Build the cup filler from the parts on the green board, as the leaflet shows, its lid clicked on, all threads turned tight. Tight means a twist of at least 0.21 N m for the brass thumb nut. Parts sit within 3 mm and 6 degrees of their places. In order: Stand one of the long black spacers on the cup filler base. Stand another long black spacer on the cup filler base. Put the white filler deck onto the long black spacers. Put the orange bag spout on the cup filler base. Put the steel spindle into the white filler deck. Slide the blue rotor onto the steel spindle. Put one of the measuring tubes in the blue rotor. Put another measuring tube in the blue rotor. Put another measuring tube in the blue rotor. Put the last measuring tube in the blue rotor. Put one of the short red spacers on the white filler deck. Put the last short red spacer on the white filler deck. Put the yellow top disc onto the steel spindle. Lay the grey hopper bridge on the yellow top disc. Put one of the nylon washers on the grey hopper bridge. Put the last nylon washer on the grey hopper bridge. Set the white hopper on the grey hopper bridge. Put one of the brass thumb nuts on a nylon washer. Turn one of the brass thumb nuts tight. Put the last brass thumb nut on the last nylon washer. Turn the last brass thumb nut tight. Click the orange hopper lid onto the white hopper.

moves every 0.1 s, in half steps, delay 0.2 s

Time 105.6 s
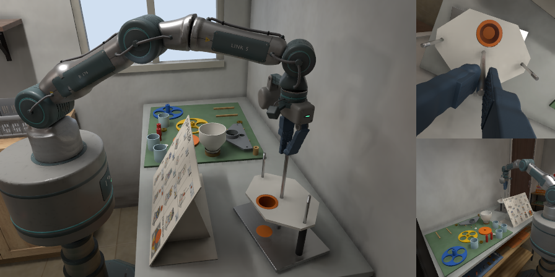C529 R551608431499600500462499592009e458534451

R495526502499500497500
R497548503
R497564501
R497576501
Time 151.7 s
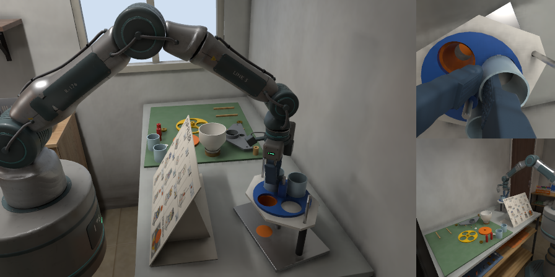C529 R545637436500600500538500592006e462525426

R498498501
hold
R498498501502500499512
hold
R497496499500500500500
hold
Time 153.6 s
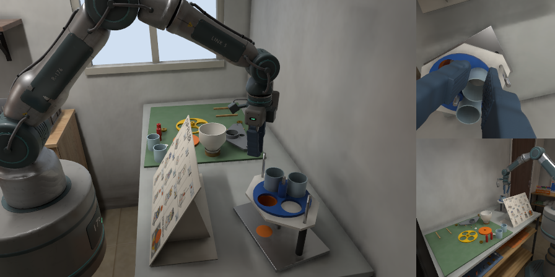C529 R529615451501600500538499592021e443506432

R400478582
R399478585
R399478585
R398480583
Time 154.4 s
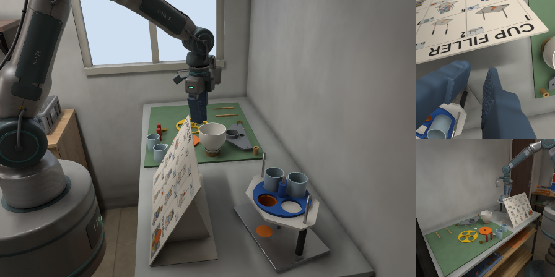C529 R487607486501600500538500592021e416493441

R400516584502500504500
R403532581
R408548577
R416570569
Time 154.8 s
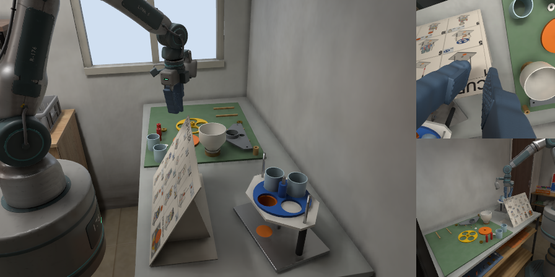C529 R466609504500600499538500592021e409493448

R427588560
R442604548
R454614536
R469620524
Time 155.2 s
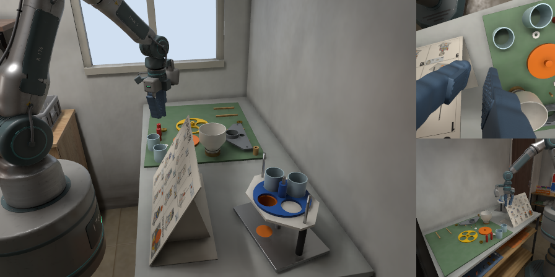C529 R449625518500600499538501592021e410498461

R482616514
R492592506
R496562500
R497528497
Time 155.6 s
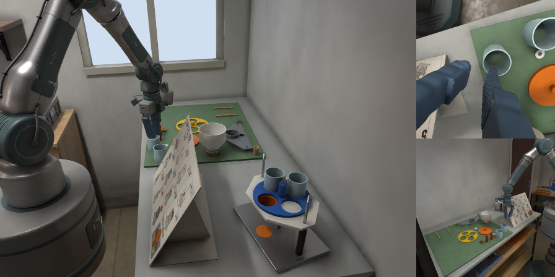C529 R444649523499600499538501592021e415509475

hold
R499498498
hold
hold
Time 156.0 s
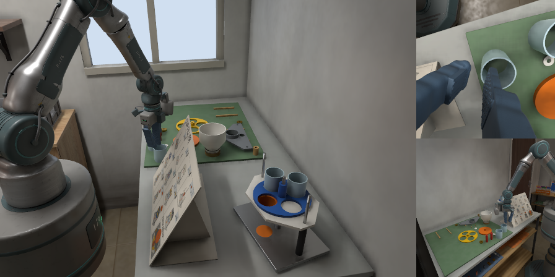C529 R443655523499600500538500592021e416511477

hold
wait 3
R499510498
R502524499
R502544499
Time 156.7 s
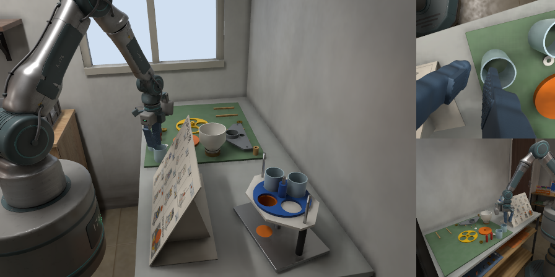C529 R443656523499600500538500592021e416512477

R500554500
R497546497
R496528495
R498512494
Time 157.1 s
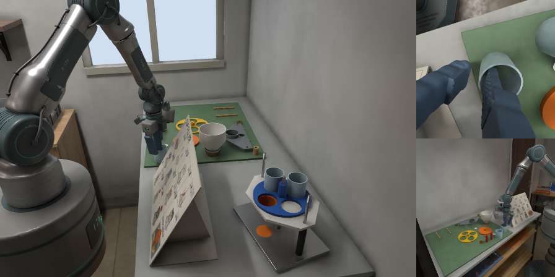C529 R444666523499600499538501592021e420518482

hold
hold
R499496498500500500485
hold
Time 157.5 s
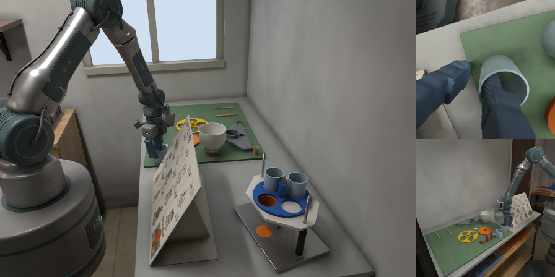C529 R444668523499600500538500592021e420519483

hold
hold
R497498499
hold
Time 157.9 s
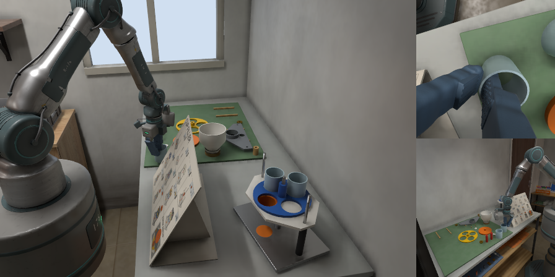C529 R444668523499600500538500592006e420519483

R497498497500500500497
hold
hold
R499498498
hold
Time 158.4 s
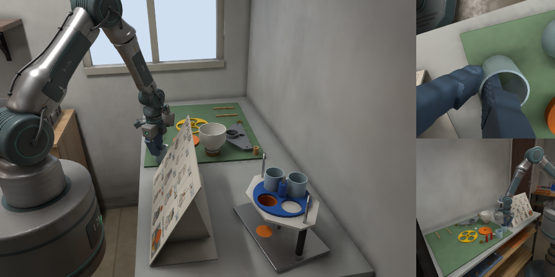C529 R443668523499600500538501592005e420519483

R499494498
R499474498
R499446498
R500408496
R501378491
R505362485
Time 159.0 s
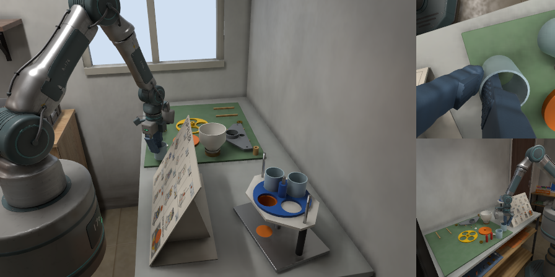C529 R444660523499600500538501592005e417513478

R510362477
R519364466
R525368455
R534378441
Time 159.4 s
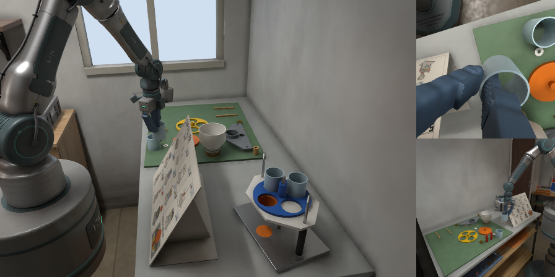C529 R445633519499600500538500592005e409498460

R543390426
R557408412
R568426401
R575448394
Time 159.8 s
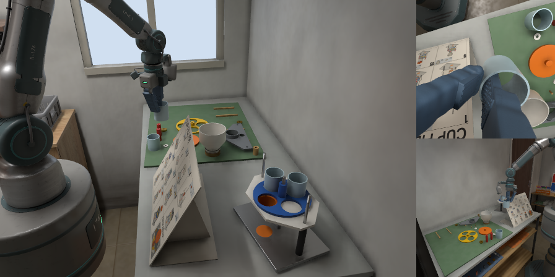C529 R453608507499600501538500592005e403490443

R583466391
R589484390
R592496393
R595504394
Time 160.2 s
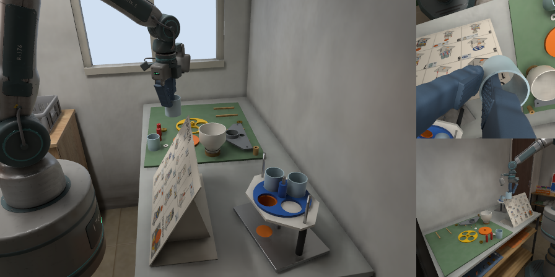C529 R470599485499600501538500592005e405488434

R598510395
R601516398
R602518402
R605518403
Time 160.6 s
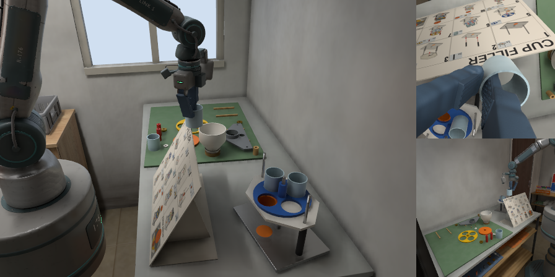C529 R490600464498600501538500592005e415490430

R606518405
R607518409
R610518410
R611518411
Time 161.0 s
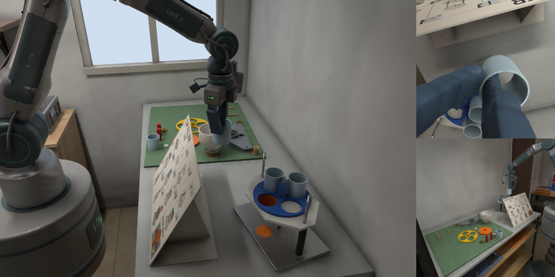C529 R512604445498600501538500592005e431497426

R612518415
R613522417
R610530420
R598552432
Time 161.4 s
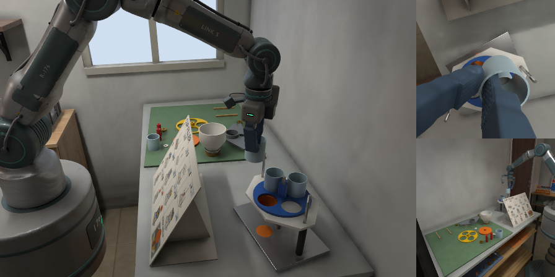C529 R535607427498600501538500592005e449510420

R579572446
R545588468
R515590489
R498572501
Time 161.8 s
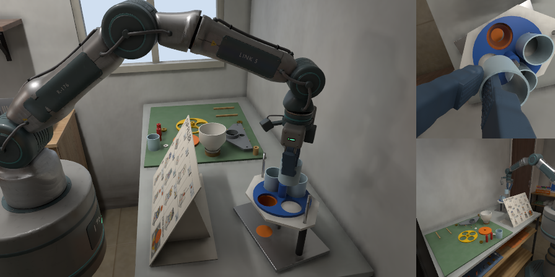C529 R554619414498600501538500592005e464527415

R496546502
R498520501
hold
hold
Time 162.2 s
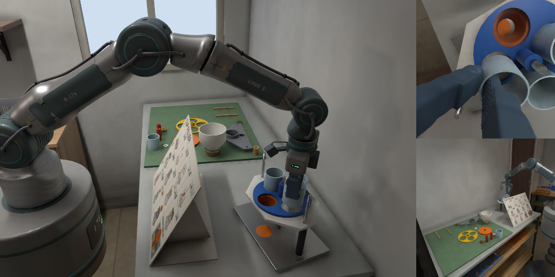C529 R555633413499600501538500592005e467531415

R498498501
hold
hold
hold
R497498503
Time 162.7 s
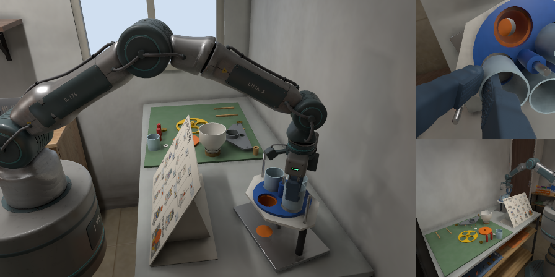C529 R555633413499600500538500592005e467531415

hold
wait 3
R496498500
R494502500
R496504500499500498500
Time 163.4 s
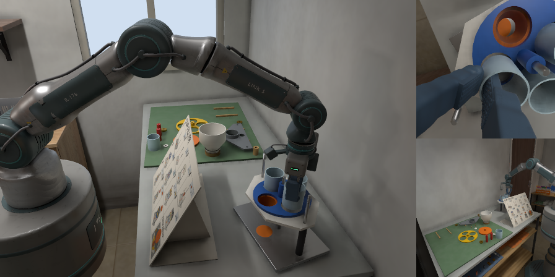C529 R555634414499600500538500592005e467531415

R496504500
R496504500
R496504502
R498504501
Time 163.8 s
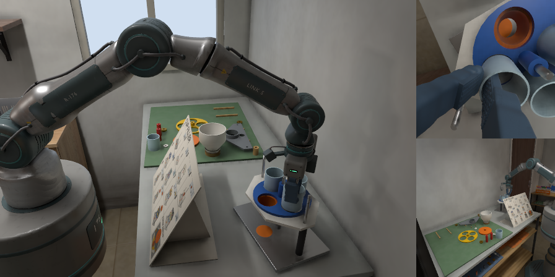C529 R554635413500600500538500592005e467531415

R498504501
R498506501
R496506502
hold
